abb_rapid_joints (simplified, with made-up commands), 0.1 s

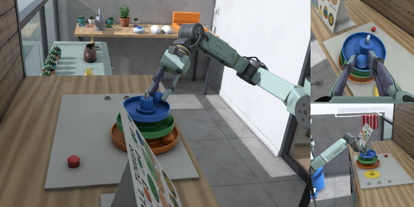R joints 66 89 -61 107 -66 74 -29, 739 29 150, 33 65 -69, 93 -34 12, 34. Torso joints 579. Base. Camera 639 954 543, 11 -90 -42, -99 -15 6
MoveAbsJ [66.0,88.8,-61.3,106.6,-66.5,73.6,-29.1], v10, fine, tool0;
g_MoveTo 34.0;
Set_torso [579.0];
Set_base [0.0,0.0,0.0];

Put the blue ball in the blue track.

MoveAbsJ [66.1,88.0,-62.4,107.3,-67.5,72.8,-29.2], v80, fine, tool0;
g_MoveTo 26.5;
